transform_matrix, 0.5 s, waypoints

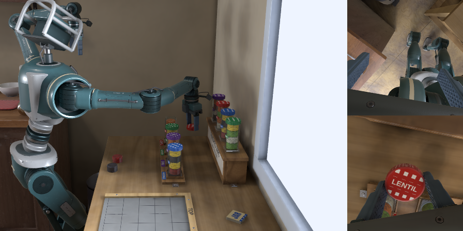R 611 -266 112, 8 0 -100, -9 -100 0, 58. L 241 258 414, 0 0 -100, 0 -100 0, 110. Base. Camera -446 -1796 761, 50 81 -31, 85 -52 2
right matrix: 0.993 -0.086 0.082 0.611 -0.086 -0.996 -0.002 -0.266 0.082 -0.005 -0.997 0.112; gripper: 0.058
left matrix: 1.000 0.000 0.000 0.241 0.000 -1.000 0.000 0.258 0.000 0.000 -1.000 0.414; gripper: 0.110
base: 0.000 0.000 0.000

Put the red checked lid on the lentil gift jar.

right matrix: 0.976 -0.127 0.175 0.558 -0.125 -0.992 -0.018 -0.210 0.176 -0.004 -0.984 0.197; gripper: 0.048
left matrix: 1.000 0.000 0.001 0.240 0.000 -1.000 0.000 0.258 0.001 0.000 -1.000 0.414
